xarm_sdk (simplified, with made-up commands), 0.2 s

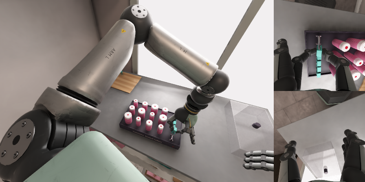R 453 -254 148, 0 0 -100, 0 100 0, 126, tips 0 -75 145, 23 74 147, 0 74 147, -23 74 147. L 431 72 85, -21 10 -97, -26 95 15, 8, tips 0 13 145, 23 -89 140, 0 -12 146, -23 -90 140. Base. Head 40 44. Camera 118 52 589, 55 47 -69, 65 -76 0
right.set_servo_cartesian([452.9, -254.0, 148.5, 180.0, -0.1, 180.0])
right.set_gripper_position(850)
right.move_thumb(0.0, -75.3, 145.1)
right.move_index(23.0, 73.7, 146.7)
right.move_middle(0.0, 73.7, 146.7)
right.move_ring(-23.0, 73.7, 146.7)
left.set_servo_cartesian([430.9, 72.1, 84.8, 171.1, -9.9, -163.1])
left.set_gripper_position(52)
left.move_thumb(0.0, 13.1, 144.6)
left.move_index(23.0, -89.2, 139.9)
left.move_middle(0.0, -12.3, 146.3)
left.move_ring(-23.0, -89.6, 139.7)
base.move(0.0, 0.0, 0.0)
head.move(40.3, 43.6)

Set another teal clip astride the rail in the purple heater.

right.set_servo_cartesian([452.9, -253.6, 148.6, 180.0, -0.1, 180.0])
left.set_servo_cartesian([432.7, 73.2, 76.5, 171.2, -9.9, -163.2])
left.set_gripper_position(0)
left.move_thumb(0.0, -1.5, 138.4)
left.move_index(23.0, -89.4, 140.0)
left.move_middle(0.0, 8.9, 136.1)
left.move_ring(-23.0, -89.5, 139.9)
